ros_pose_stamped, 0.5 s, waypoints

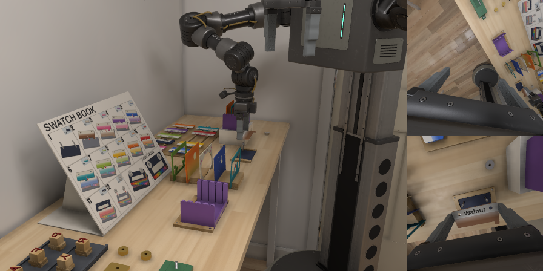R 320 -170 93, 0 0 -100, -69 -72 0, 100. L 551 349 440, 0 0 -100, 0 -100 0, 110. Base. Camera 1027 947 494, -42 -86 -30, -90 44 0
right_pose: {position: {x: 0.3201, y: -0.1703, z: 0.0930}, orientation: {x: 0.928, y: -0.372, z: -0.001, w: 0.001}}
right_gripper: {position: 0.0996}
left_pose: {position: {x: 0.5510, y: 0.3491, z: 0.4397}, orientation: {x: 1.000, y: 0.000, z: -0.001, w: 0.000}}
left_gripper: {position: 0.1100}
base: {forward: 0.0000, left: 0.0000, turn_left: 0.000}

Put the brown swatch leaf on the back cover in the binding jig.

right_pose: {position: {x: 0.3213, y: -0.1705, z: 0.0743}, orientation: {x: 0.927, y: -0.374, z: -0.002, w: 0.001}}
right_gripper: {position: 0.0967}
left_pose: {position: {x: 0.5508, y: 0.3499, z: 0.4395}, orientation: {x: 1.000, y: 0.000, z: 0.000, w: 0.000}}
base: {forward: 0.0000, left: 0.0000, turn_left: 0.001}
